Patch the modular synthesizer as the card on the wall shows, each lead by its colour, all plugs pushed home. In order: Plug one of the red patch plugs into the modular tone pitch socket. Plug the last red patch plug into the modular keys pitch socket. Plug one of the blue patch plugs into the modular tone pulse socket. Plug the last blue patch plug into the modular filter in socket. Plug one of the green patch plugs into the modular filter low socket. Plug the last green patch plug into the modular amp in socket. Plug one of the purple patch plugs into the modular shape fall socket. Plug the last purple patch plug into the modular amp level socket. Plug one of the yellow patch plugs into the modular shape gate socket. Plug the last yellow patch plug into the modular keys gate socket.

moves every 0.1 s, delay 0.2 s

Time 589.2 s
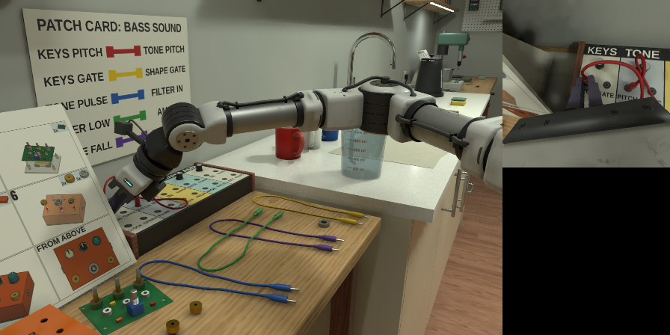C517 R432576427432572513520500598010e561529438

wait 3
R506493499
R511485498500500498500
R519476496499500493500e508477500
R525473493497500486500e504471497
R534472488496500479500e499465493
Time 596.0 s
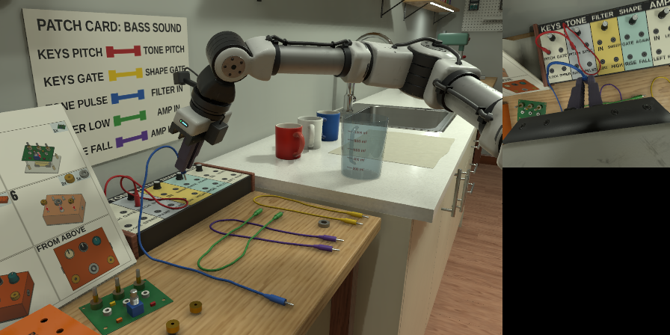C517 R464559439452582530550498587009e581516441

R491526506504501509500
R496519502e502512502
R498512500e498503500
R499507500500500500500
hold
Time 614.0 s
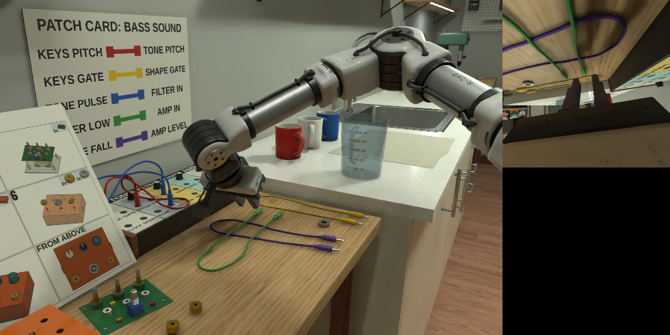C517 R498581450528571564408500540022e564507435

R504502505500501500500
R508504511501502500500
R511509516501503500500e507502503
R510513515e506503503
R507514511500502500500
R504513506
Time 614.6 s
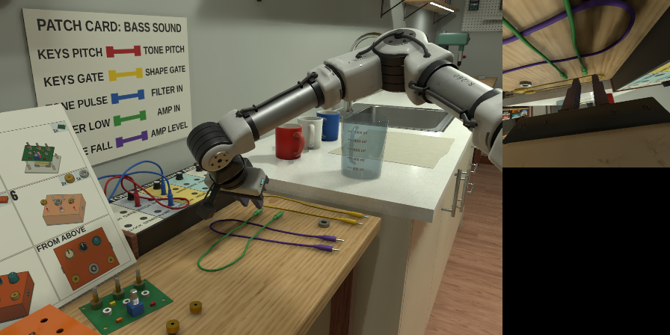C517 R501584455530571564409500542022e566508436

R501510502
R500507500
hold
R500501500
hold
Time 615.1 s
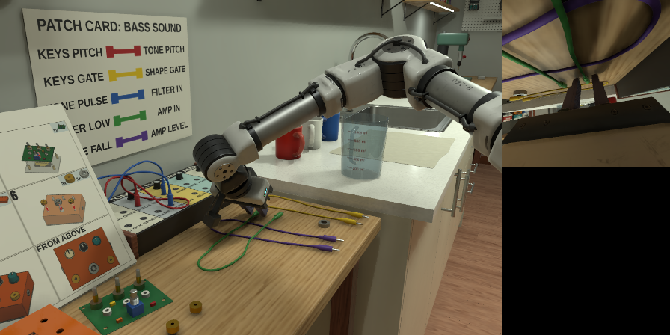C517 R503589457531570564410500544022e566511437

hold
R500501500499500500478
hold
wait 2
R500501500500500500500
hold
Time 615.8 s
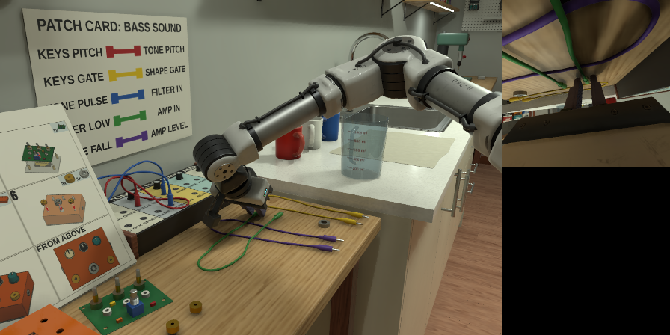C517 R503589457531571564410500544009e566511437

hold
hold
R500494500499501502500
R498487500498504505500
R496481499497508510500
R495480498496512515500
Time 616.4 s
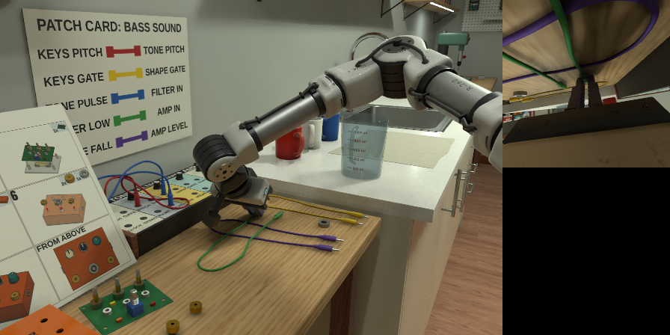C517 R503588457530572563410499544008e568510437

R494478497495515520500e520492502
R492476497494518523500e522493502
R490474497493519524500e523496503
R488473497493520524500e521498503
R485474496493520525500e519499503
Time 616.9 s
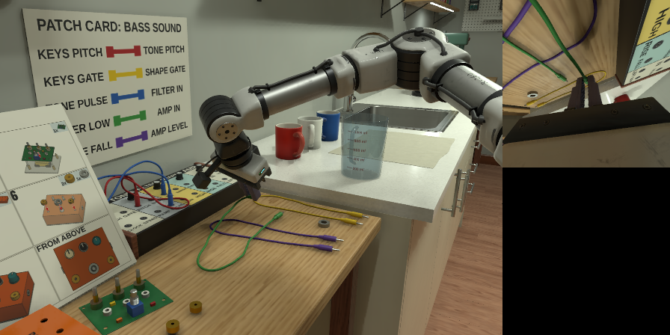C517 R499577456519585550428478566008e577507438

R482475496493520525500
R479476496493519525500
R476478496493519525500
R473480496494520526500
R471483495493520526500e506506502
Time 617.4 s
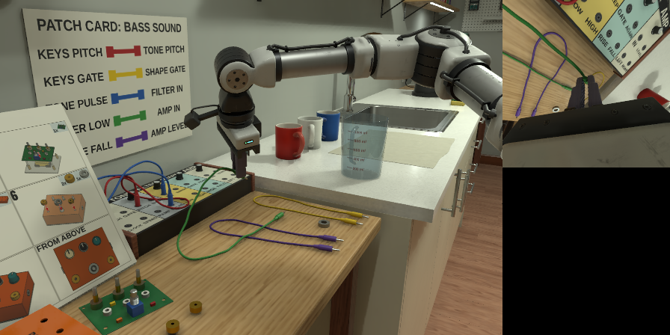C517 R489562454492594534472465590008e585508440

R469487495493519525500e503510503
R467490496493519525500e501511503
R467498497494519526500e500517505
R468505498494520526500
R474513499494519525500
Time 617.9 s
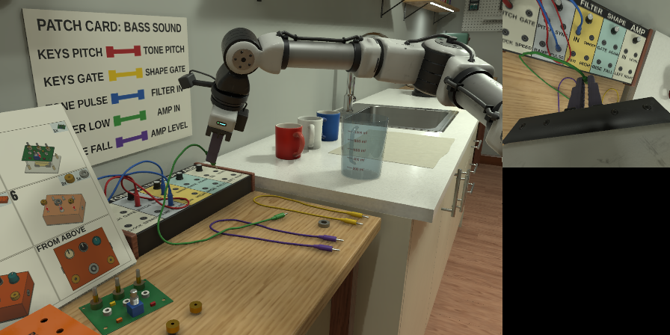C517 R474556451462588530519476595008e586513441

R480519502494517523500
R487521503495514519500
R491520503496511515500e505523503
R495517502498507509500
R497514501
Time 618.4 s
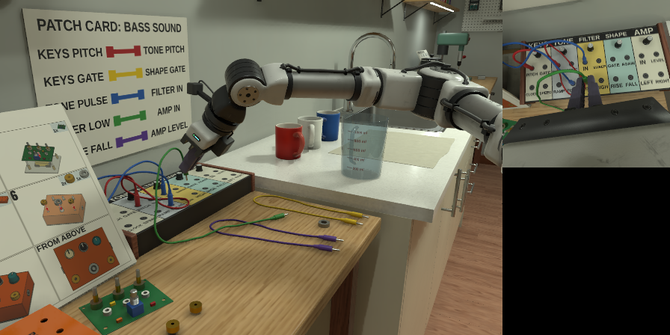C517 R465564452443575535548496587008e588527444

R499510500
R499507500
hold
R500501501
hold
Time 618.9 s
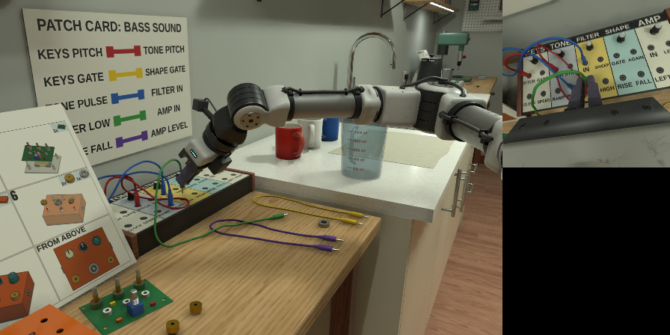C517 R463569452441572536552500585008e588530444

hold
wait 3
R500501499
R500503499
R500506499
R500506500
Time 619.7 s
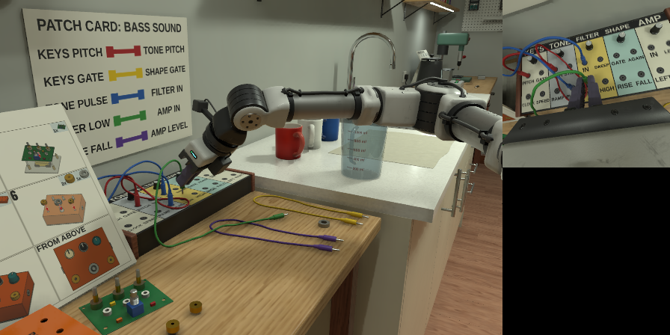C517 R463570452441572536552500585008e588531444

R500506500
R500506500
R500506500
R500506500
R500507500
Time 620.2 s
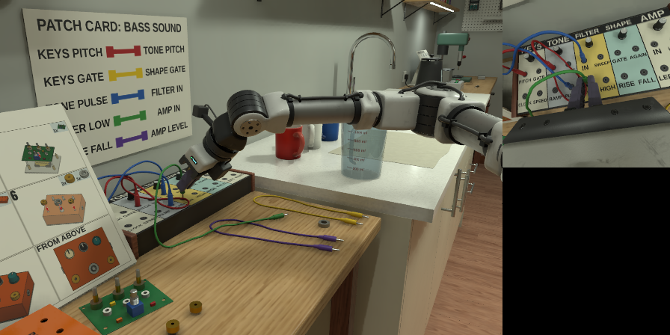C517 R463573452441572536552500585008e588533444

R500508500
R500508500
R500509500
R500511500499500499500
R500512500e499501500
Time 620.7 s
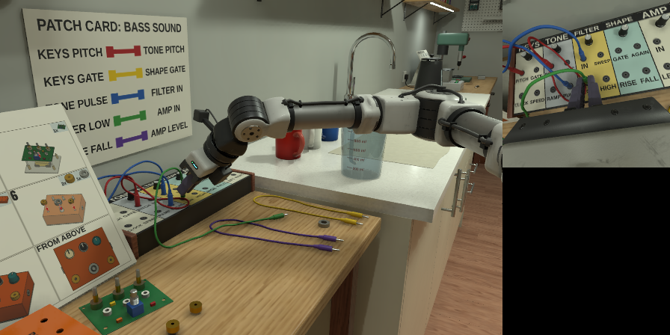C517 R463575452440571537552500585008e588534444

R500510500
R500509500
R500508500
R500506500
R500503500
R500501500
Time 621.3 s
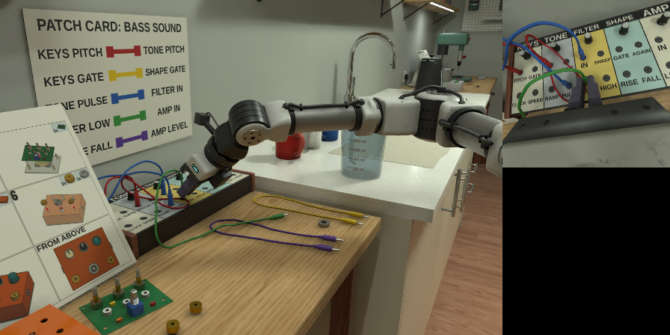C517 R463576452440571537552500585008e589534444

R500499500
R500498500
hold
hold
R500498499500500500514
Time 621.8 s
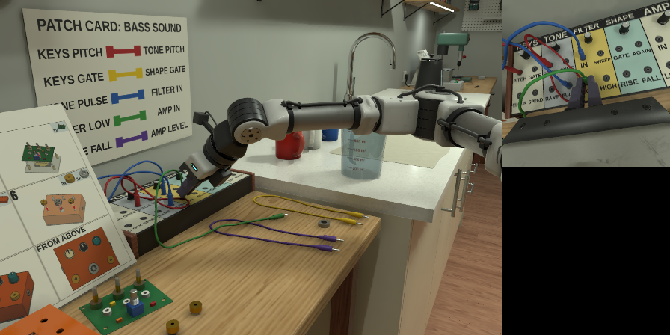C517 R463576452441572536552500585008e588534444

hold
hold
hold
hold
hold
